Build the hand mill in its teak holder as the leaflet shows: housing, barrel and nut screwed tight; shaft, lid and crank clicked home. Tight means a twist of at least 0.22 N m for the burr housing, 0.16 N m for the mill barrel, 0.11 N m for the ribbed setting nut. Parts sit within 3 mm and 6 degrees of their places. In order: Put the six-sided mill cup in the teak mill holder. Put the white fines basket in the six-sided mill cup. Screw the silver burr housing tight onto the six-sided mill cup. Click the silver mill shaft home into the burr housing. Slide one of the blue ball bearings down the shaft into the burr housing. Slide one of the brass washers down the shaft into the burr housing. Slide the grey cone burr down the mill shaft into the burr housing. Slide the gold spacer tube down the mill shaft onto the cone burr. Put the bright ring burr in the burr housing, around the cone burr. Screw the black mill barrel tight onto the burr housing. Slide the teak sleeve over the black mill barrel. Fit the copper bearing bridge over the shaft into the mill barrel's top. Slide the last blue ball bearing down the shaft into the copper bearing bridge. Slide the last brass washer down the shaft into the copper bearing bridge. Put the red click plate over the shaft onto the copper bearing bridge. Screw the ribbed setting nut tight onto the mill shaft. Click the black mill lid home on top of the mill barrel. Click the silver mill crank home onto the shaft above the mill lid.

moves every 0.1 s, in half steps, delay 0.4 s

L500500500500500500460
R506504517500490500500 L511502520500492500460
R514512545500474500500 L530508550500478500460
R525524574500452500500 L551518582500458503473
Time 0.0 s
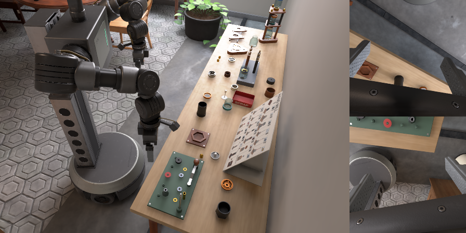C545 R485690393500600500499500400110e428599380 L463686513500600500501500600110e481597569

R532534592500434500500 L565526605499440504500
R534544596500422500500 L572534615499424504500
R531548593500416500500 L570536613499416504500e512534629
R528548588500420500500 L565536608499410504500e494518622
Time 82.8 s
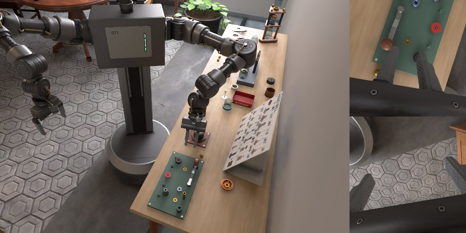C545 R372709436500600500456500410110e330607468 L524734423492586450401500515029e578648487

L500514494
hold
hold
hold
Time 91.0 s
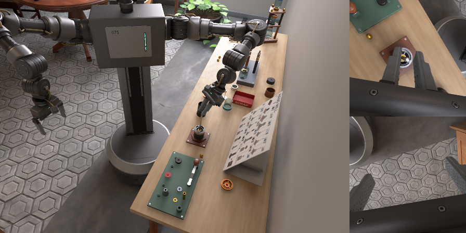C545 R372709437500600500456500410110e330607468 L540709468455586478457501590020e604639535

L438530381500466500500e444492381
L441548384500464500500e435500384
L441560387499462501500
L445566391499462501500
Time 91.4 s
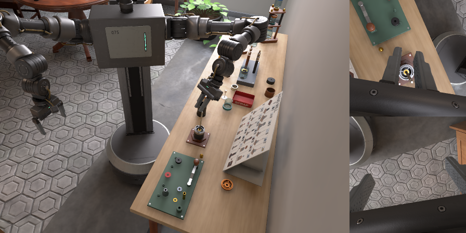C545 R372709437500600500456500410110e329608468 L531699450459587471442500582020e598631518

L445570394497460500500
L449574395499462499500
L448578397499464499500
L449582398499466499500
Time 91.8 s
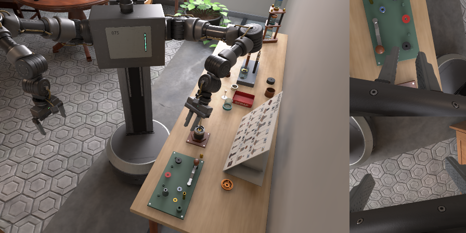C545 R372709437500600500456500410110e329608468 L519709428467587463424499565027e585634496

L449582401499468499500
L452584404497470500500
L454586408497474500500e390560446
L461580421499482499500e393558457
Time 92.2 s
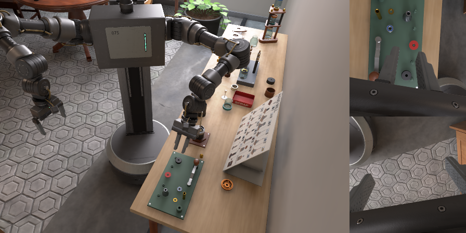C545 R372709436500600500456500410110e329608468 L509724407478587456410500544027e567643478

L468568436
L479550459
L490530479
L500512492
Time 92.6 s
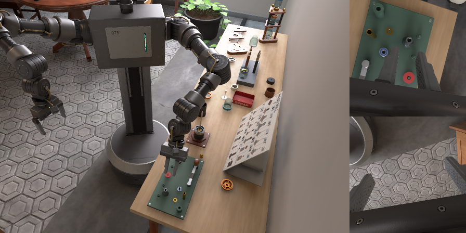C545 R372709436500600500456500410110e329607468 L499741387486587453404500528027e546654466

hold
hold
L501500501500498500500
hold
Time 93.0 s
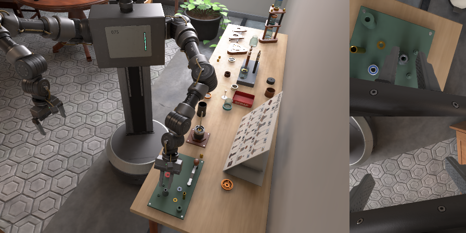C545 R372709436500600500456500410110e330607468 L497747383486587452404500528027e537660464

L500500500
L501504499
L501524501
L501546501500502500500
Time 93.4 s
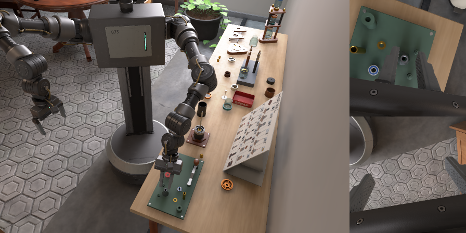C545 R372709436500600500456500410110e329607468 L497747383487587452404500527027e537660464

L501554501
L501542499
L500524500
hold
hold
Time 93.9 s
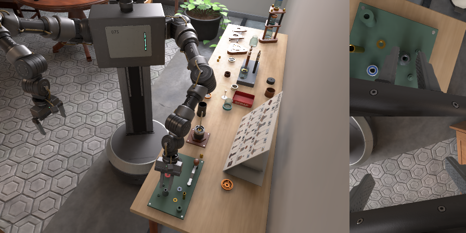C545 R372709437500600500456500410110e330607468 L497753383486587452404500527027e535665464

L500500500500500500483
L500500500
hold
hold
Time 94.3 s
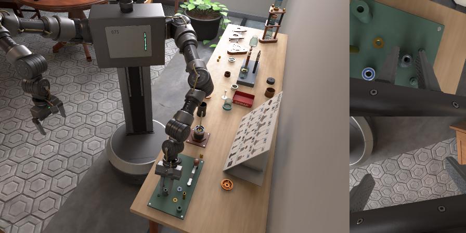C545 R372709437500600500456500410110e329607468 L497757383486587452404500528027e534667465

hold
L500498500500500500495
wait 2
L510480516499502501500
L518458535499508501500
L535436564500516500500
L544428586500524500500
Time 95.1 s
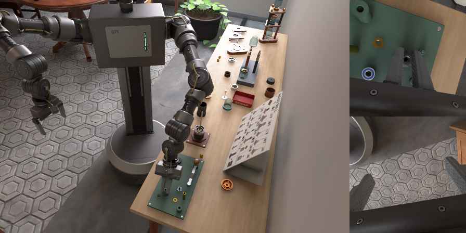C545 R372709436500600500456500410110e329607468 L497757383486587452404500528014e534667464

L552426601500530500500
L553426608501534501500
L555428609503538500500
L556428610503542500500e603438578
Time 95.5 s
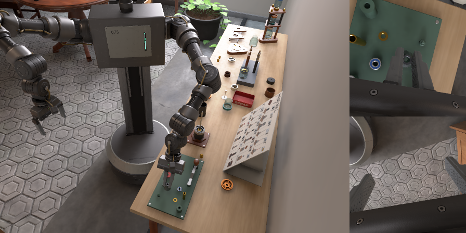C545 R372709436500600500456500410110e329607468 L502749391483586453406500534014e551658469

L555430612501544501500e596440585
L555430612501542501500
L556432613500542500500
L556436613501542499500
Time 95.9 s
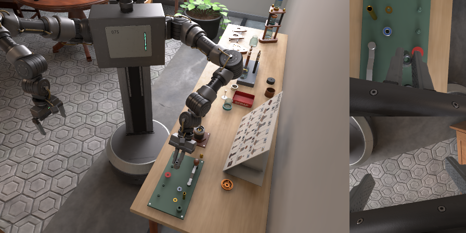C545 R372709436500600500456500410110e329607468 L512734412473586458416501555014e574647483

L556436613503540500500
L558438615503536500500
L558442615501532501500
L556450610500526500500
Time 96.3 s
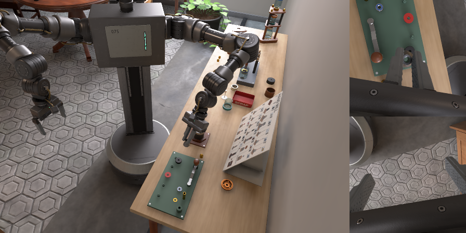C545 R372709437500600500456500410110e330607468 L523721434462586467435501576014e590637502

L551468596500518500500
L539486576
L524500544503504500500
L510504518
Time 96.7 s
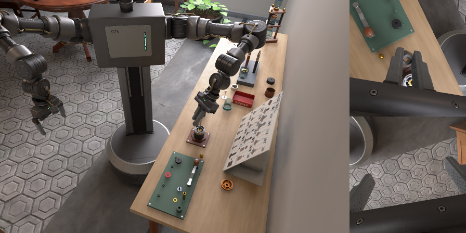C545 R372709436500600500456500410110e330607468 L533709456455586476454500589014e601634524

hold
hold
hold
hold
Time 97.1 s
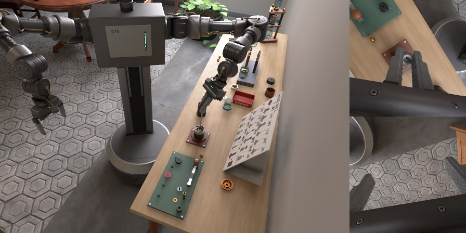C545 R372709437500600500456500410110e330607468 L540706469454586479459501591014e604637535

hold
L499504499
L497508500
L499514501
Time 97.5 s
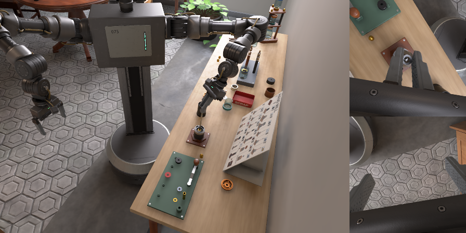C545 R372709437500600500456500410110e330607468 L540707469454587480459500591014e604637535

L500516500
L500520500
L500522500
L500528500
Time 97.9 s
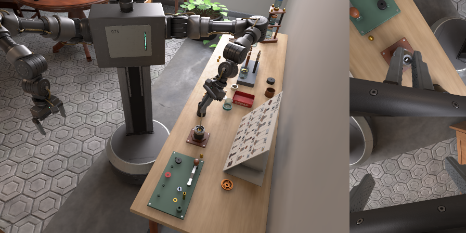C545 R372709436500600500456500410110e330607468 L540708469454587480459500591014e604637535

L500534500
L501550501
L501566501
L501576501
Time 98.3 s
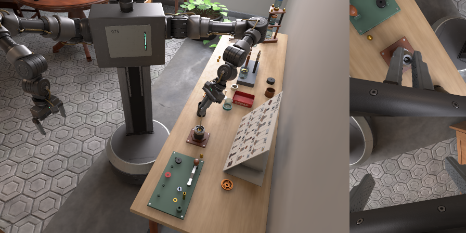C545 R372709437500600500456500410110e330607468 L540712469454587480459500591014e604639534

L500578500
L499580501e494524477
L500576500
L500564500
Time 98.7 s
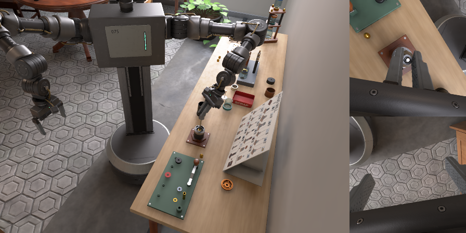C545 R372709437500600500456500410110e330607468 L540723469454587480459500591014e604643532

L500548500
L500526500
hold
L501512501
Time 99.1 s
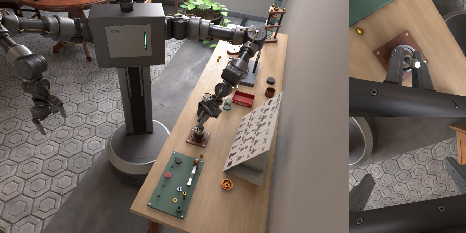C545 R372709436500600500456500410110e330607468 L540738469454587480459500591014e603648527

hold
hold
L501506501
L501504501501500499510
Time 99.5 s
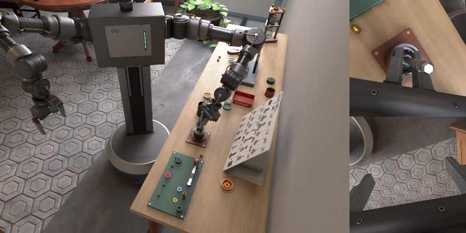C545 R372709437500600500456500410110e330607468 L540742469454586479459501591014e602649527

L501502501
hold
hold
L500492500
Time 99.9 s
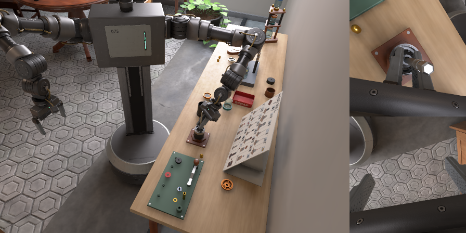C545 R372709437500600500456500410110e330607468 L540742469454586479459501591019e602649527

L500462500
L500428500
L499394499
L497378500
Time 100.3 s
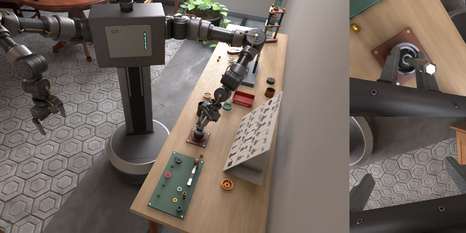C545 R372709437500600500456500410110e330607468 L540742469454587480459500591024e602649527

L497368497500498500500e507450527
L496374487501494501500e501450513
L489396452501486501500e490452476
L478428412503478500500e476454433
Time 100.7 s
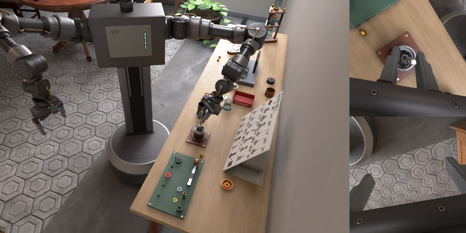C545 R372709437500600500456500410110e330607468 L540724469454587479459501591024e604643532

L469464384501470499500
L465488371500464500500
L464506370499460501500
L466518370500458500500
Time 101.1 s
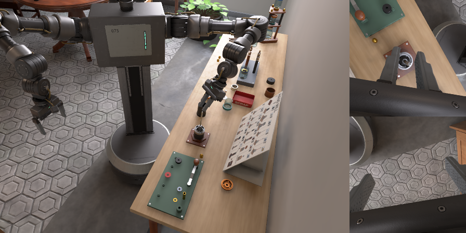C545 R372709437500600500456500410110e330607468 L538703461456586476451500587024e602634529

R501500501 L469528373499456499500e438498398
L469536373499454499500
L469544375497454500500
L471550377497454500500
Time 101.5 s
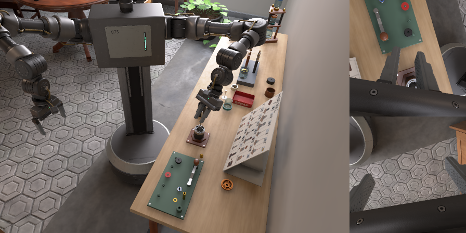C545 R372709437500600500456500410110e330607468 L531703432465587465428499570024e593631508

L472556381497454500500
L473562385499456499500
L473574391500460500500
L476582400499464499500
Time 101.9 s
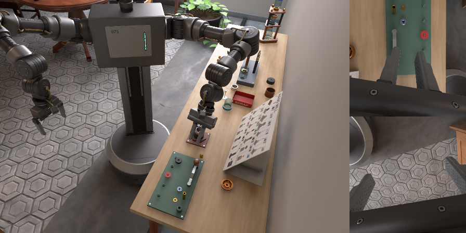C545 R372709436500600500456500410110e330607468 L526710411476587457412500548024e579633488

L480592412499468499500
L485596428499474499500
L490592453499484499500
L496580473499492499500
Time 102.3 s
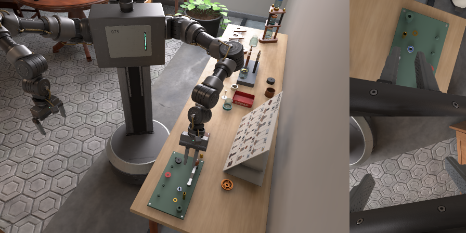C545 R372709436500600500456500410110e330607468 L520726387490587452402499520024e559643472

L501550490
L503526497
hold
hold
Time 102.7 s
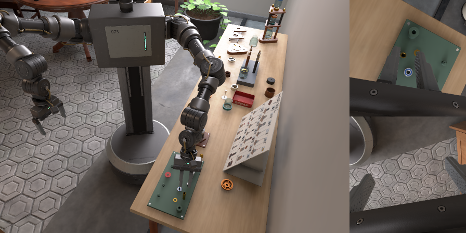C545 R372709436500600500456500410110e330607468 L518741378495587451401500511024e543657466

hold
hold
hold
hold
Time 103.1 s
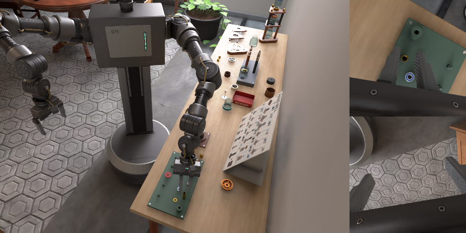C545 R372709437500600500456500410110e330607468 L518744378495587450401500510024e542659465

L501500501
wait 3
L500528500
L500554500
L501564501
L500548500
L501526501
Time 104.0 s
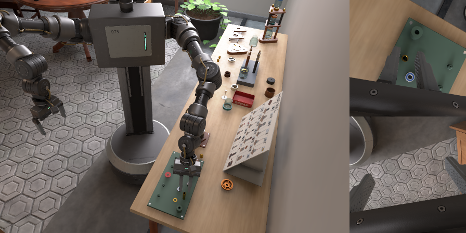C545 R372709437500600500456500410110e330607468 L519744378495587450401500510024e542660465

L499510501
hold
L500500500499500501485
L500500500
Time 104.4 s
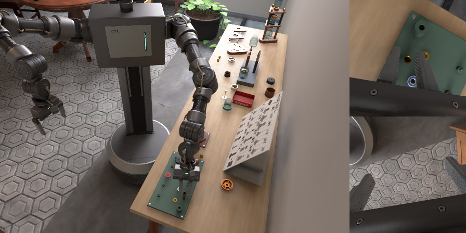C545 R372709436500600500456500410110e330607468 L519756378495587451401500510024e538667466

hold
hold
hold
hold
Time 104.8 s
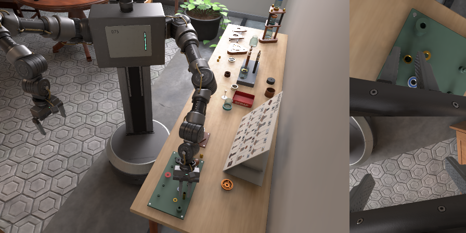C545 R372709436500600500456500410110e330607468 L519756378495586450401500510018e539668466

L500500500500500500497
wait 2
L500470500
L496440504
L477410523e541422502
L455402548501502499500e545420506
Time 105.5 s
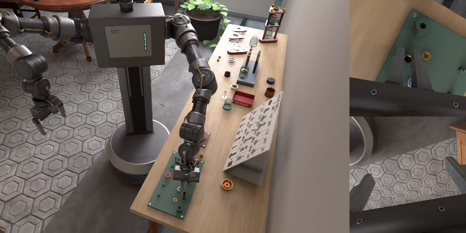C545 R372709437500600500456500410110e330607468 L519756378494586450401500510011e539668466

L438396565501506499500e541416507
L429402573500508500500
L423406576501508501500
L423410579501506501500
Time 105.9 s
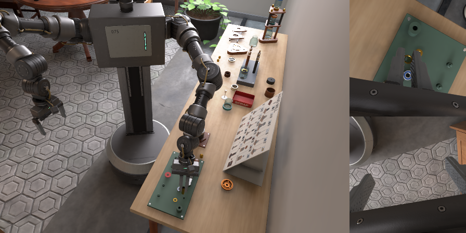C545 R373709436500600500456500410110e330607468 L514741382495586450401500511011e546655466

L421408579501506499500
L419412580501506499500
L421416579503506500500
L426422573501506501500
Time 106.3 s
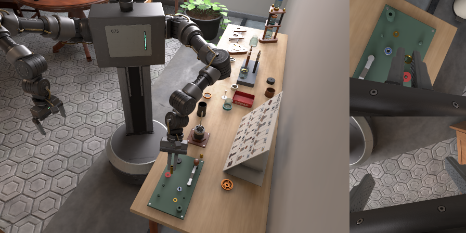C545 R372709437500600500456500410110e330607468 L500722396492586450401500515011e551642468

L439434561e465442498
L453452547
L473474527
hold
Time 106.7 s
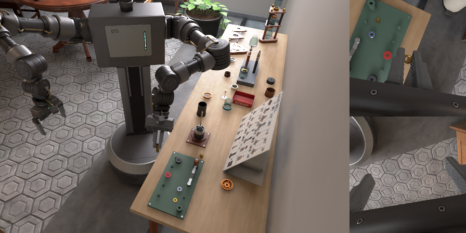C545 R372709437500600500456500410110e330607468 L485706411490586450402500519011e546630467

hold
hold
L501500501
B499500503
